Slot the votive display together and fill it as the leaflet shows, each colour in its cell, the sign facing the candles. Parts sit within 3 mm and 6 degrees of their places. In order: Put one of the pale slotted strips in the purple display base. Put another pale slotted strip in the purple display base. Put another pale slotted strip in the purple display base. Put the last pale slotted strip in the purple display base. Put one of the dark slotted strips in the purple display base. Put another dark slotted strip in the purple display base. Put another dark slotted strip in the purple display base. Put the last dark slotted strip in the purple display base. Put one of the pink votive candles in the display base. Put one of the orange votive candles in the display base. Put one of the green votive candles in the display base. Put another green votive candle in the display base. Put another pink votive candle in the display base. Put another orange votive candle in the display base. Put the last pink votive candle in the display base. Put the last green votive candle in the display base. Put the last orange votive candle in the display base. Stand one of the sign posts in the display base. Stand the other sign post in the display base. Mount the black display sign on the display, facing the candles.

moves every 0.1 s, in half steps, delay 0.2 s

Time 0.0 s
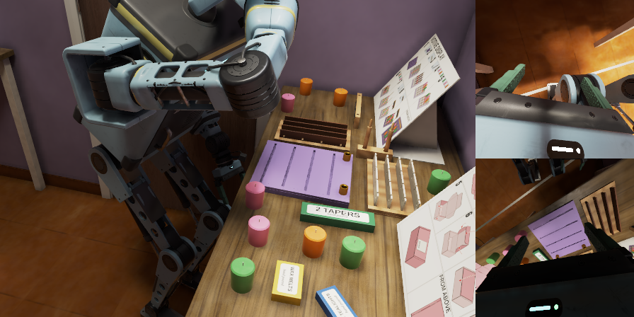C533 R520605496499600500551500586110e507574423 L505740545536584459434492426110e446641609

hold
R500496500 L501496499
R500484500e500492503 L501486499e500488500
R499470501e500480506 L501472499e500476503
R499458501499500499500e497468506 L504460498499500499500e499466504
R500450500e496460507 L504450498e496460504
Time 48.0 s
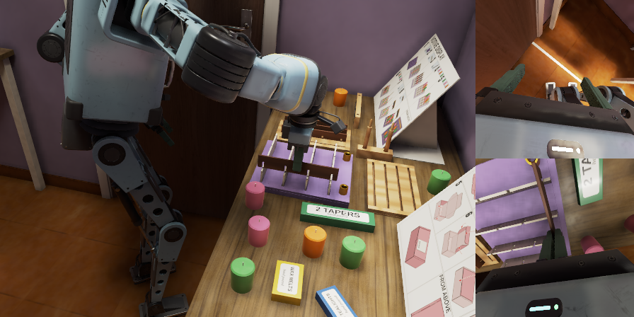C533 R541646458501600500473500404003e494559405 L440705592555584504519492402110e349612583

R500514500
R500514500
R500514500
R500516500
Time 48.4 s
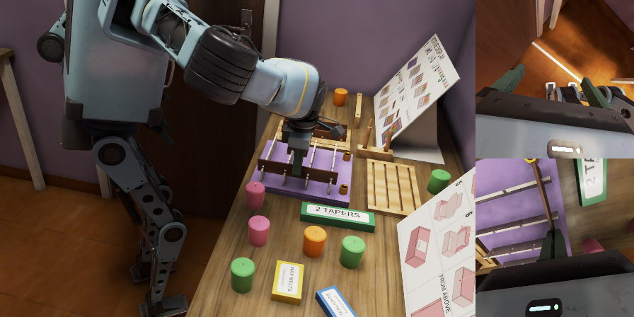C533 R541648458501600500473500404003e495559406 L440705592554584504519492402110e349612583

R500518500
R499520499
R500518500
R500516500
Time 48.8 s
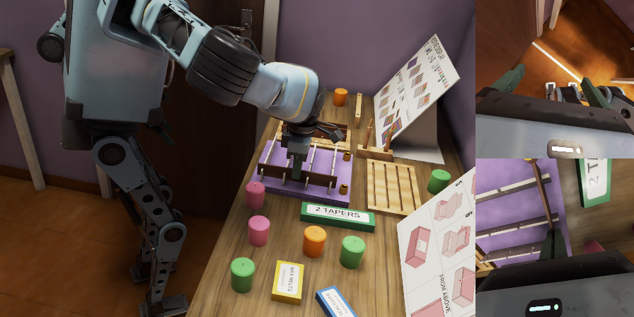C533 R541652458501600500473500404003e496560406 L440705592555584504519492402110e349612583

R500510500
hold
hold
R500504500500500500517
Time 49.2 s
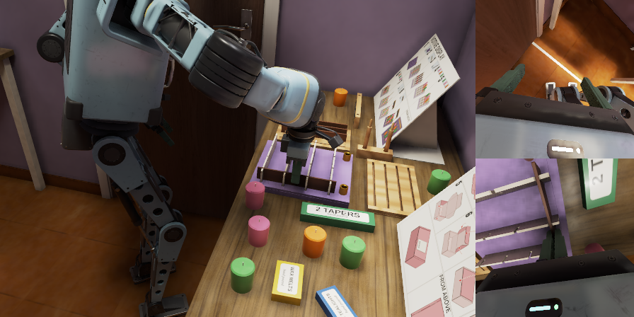C533 R541655458500600500473500404003e496561407 L440705592555584504519492402110e349612583

hold
R501504501
R501500501
R500496500
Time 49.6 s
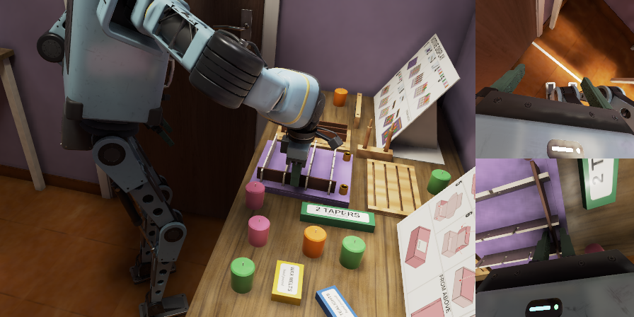C533 R541655458500600500473500404020e497561407 L440705592554584504519492402110e349612583

R500482500
R500464503
R503446511
R508438524
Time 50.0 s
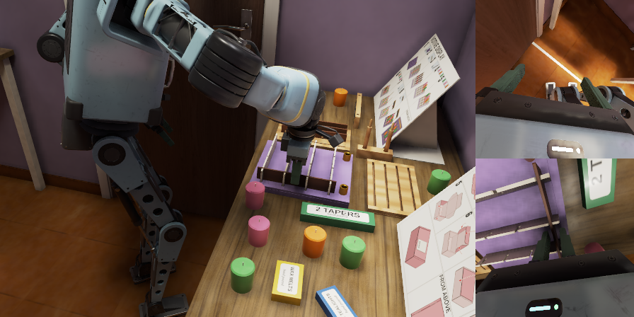C533 R541653459500600500473500404020e496561407 L440705592555584504519492402110e349612583

R519456553
R527484582e562518541
R533500596
R535502598500498500500
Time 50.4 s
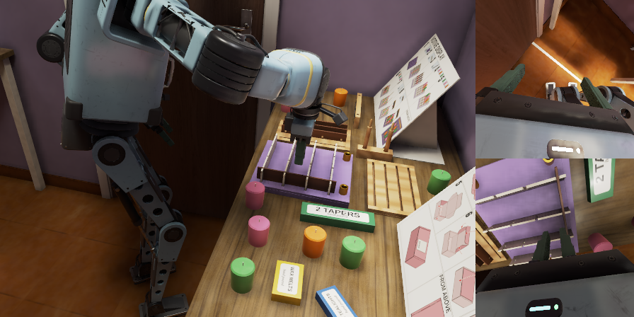C533 R544643469500600500473500404020e501561410 L440705592554584504519492402110e349612583

R533502596
R532502595
R533500596
R533502596
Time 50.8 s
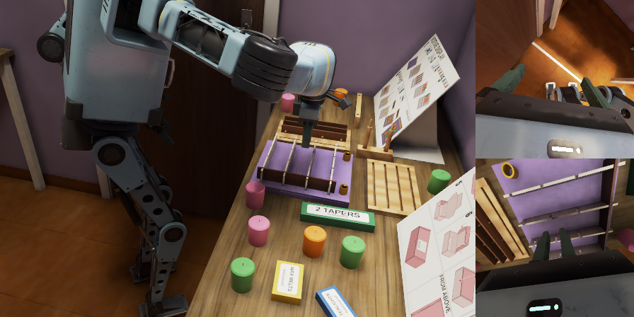C533 R551643490500600500474500403020e516566424 L440705592555584504519492402110e349612583

R533502596500498500500e553512584
R532502595
R530500591
R526504581
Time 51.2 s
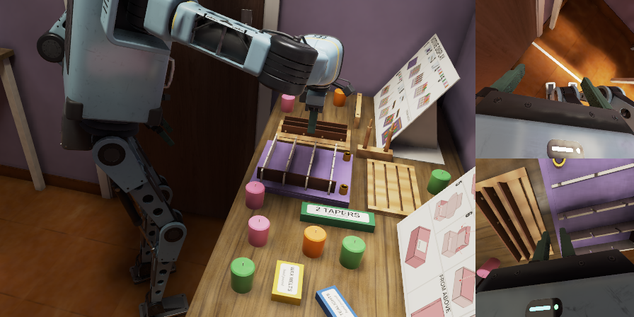C533 R558643511500600500475500403020e528570442 L440705592555584504519492402110e349612583

R521510557
R513516533
R505514513
hold
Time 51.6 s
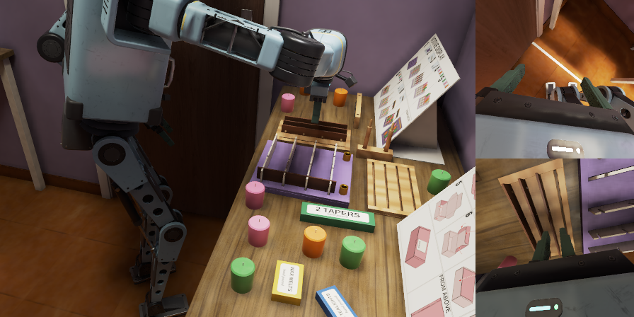C533 R562645524500600500475499403020e532572454 L440705592554584504519492402110e349612583

hold
hold
R500516500
R499532501500498500500
R499546501
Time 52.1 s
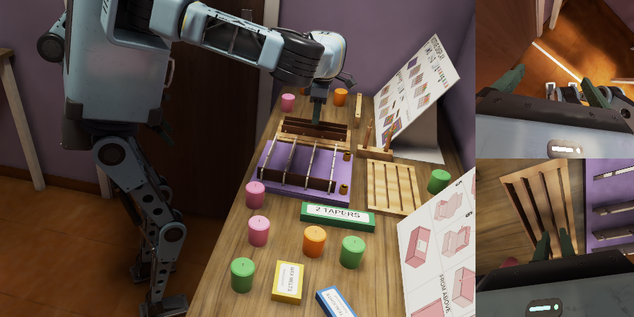C533 R562646525500600500475500403020e532573456 L440705592555584504519492402110e349612583

R501548501
R500540500
R500530500
R500516500
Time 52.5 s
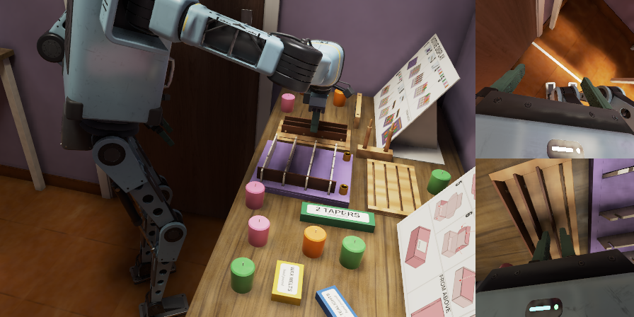C533 R562655525500600500476500403020e531577457 L440705592554584504519492402110e349612583

hold
hold
R500500500501500501480
hold
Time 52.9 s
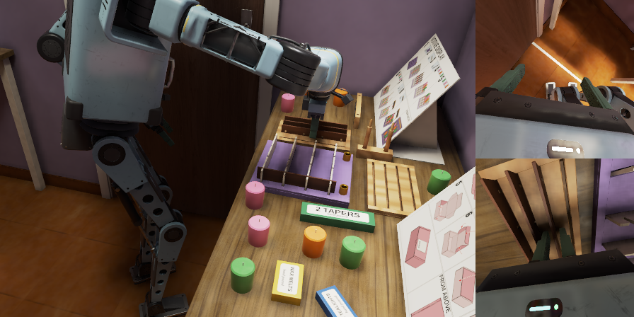C533 R562659525500600500476500403020e531579458 L440705592555584504519492402110e349612583

R500500500500500500500
hold
R500496500
R500482500
R500464500
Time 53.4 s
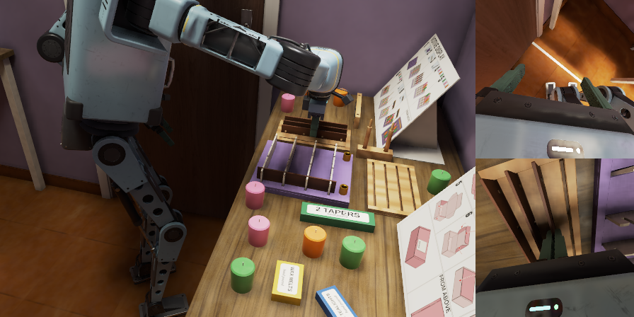C533 R562658525499600500476500403003e531579458 L440705592554584504519492402110e349612583

R498440493
R494424483e502458469
R483430457
R475448427500502500500
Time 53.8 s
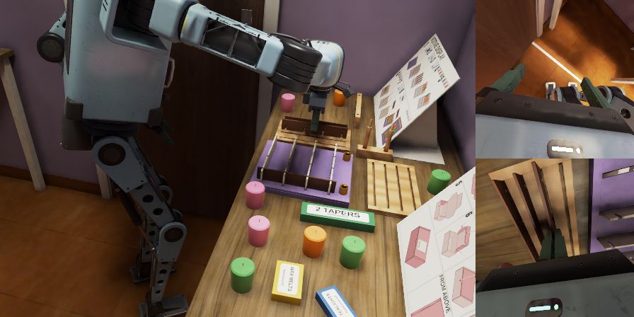C533 R562651524500600500476500403003e531576456 L440705592554584504519492402110e349612583

R468464411
R467470406
R465480405499502501500
R465488405
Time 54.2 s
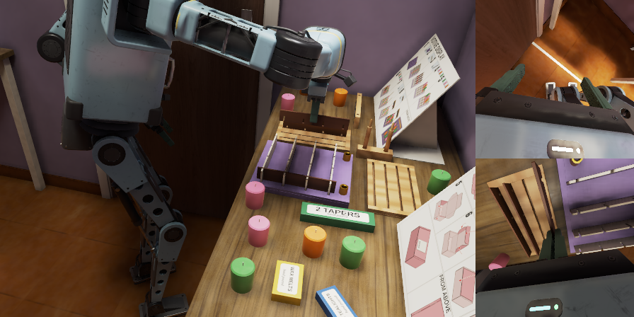C533 R557638508500600501475501403003e525567436 L440705592555584504519492402110e349612583

R465498405
R467504404
R468508408500502500500
R471508419
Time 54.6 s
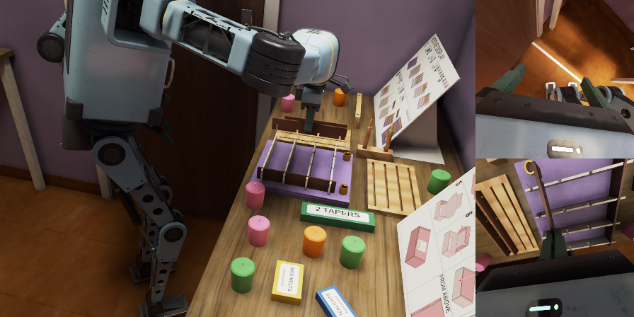C533 R551636491500600500474500403003e515564423 L440705592555584504519492402110e349612583

R481518447
R492526473499500501500
R498520490
hold
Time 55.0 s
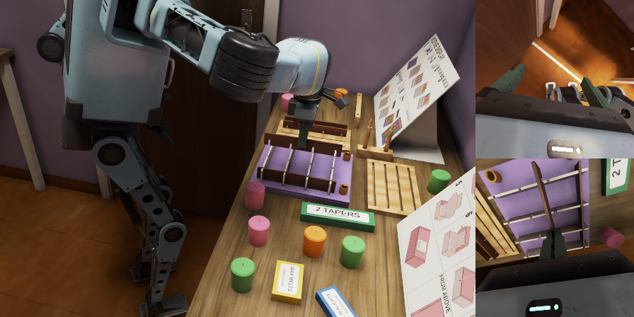C533 R545639473500600500473500404003e503561411 L440705592555584504519492402110e349612583

hold
hold
R500510500
R500520500
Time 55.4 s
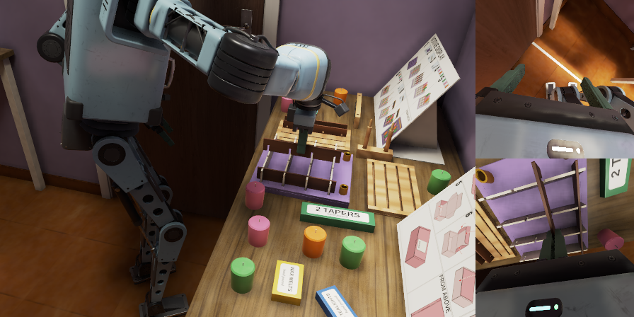C533 R545641472500600500473500404003e503562411 L440705592555584504519492402110e349612583

R500522500
R501518501
R500516500
R500516500
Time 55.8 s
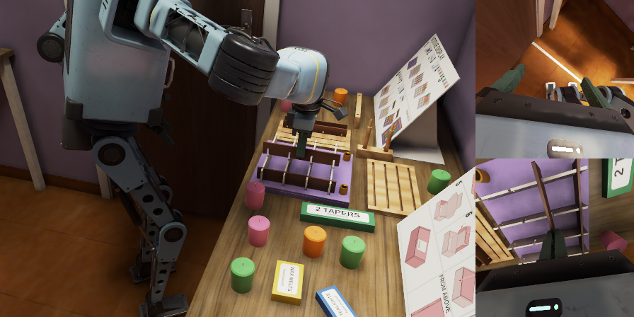C533 R545644472500600500473500404003e504563412 L440705592554584504519492402110e349612583

R500516500
R500516500
R500516500
R500516500
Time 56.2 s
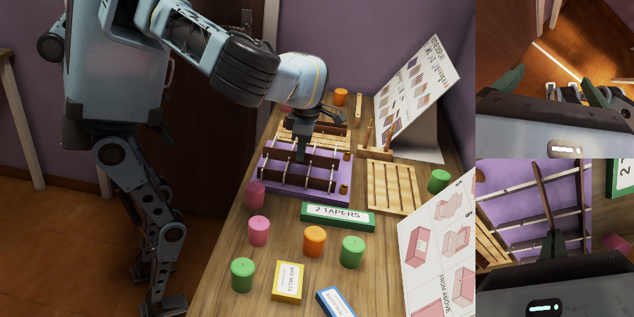C533 R545647473500600500473500404003e504564413 L440705592555584504519492402110e349612583

R500520500
R500522500
R500522500
R500518500e506500505
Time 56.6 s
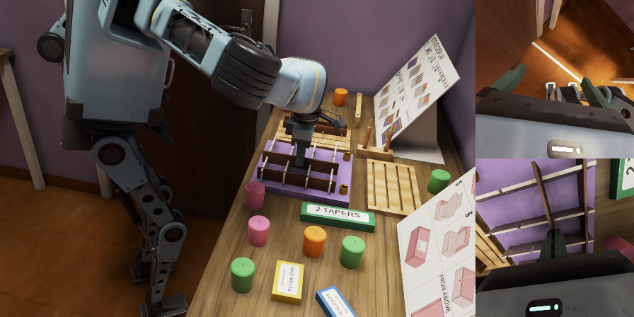C533 R544652472500600500473500404003e505565414 L440705592555584504519492402110e349612583

R500512500
hold
hold
hold
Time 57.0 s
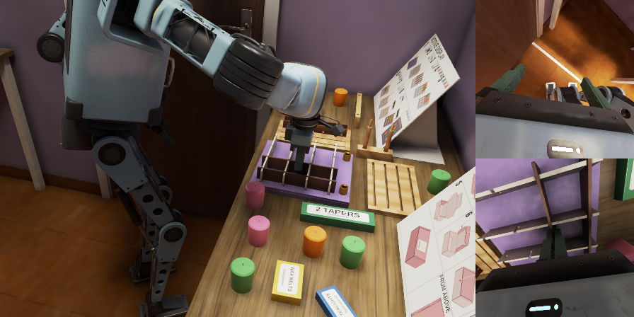C533 R544654473500600500473500404003e506565414 L440705592555584504519492402110e349612583

R501506499500500500517
hold
hold
R499498501
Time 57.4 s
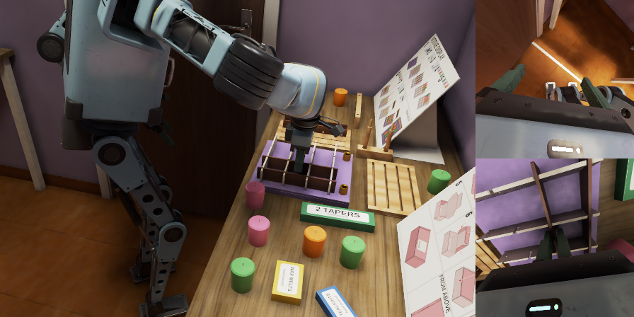C533 R545655472499600500473499404020e506566414 L440705592554584504519492402110e349612583

R499494501
R500480500
R501462501
R506444514
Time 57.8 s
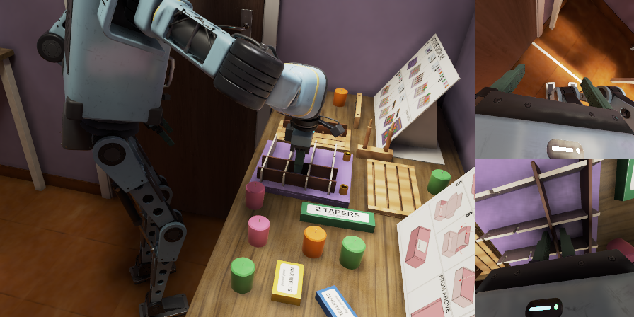C533 R544654472499600500473500404020e506565414 L440705592555584504519492402110e349612583

R510438534
R521460563
R530486588
R535500601500498500500e571518574
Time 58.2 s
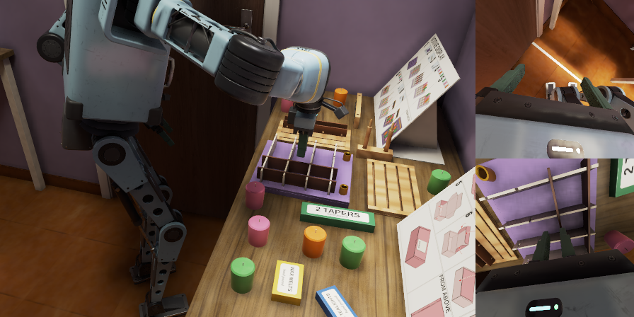C533 R546643477500600500473500404020e506563414 L440705592555584504519492402110e349612583

R536502602
R535502601
R534500602
R535502601
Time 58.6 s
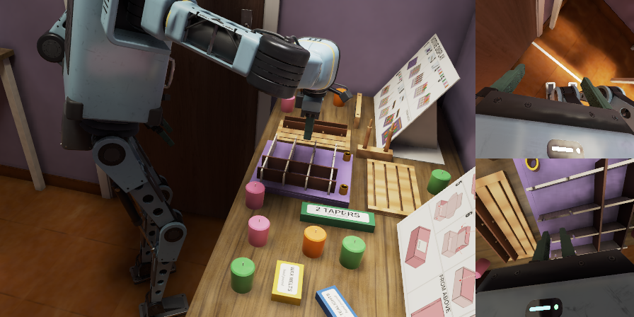C533 R554643501500600500474500403020e523568433 L440705592554584504519492402110e349612583

R535502601
R535502598501498499500
R530504588
R521512563
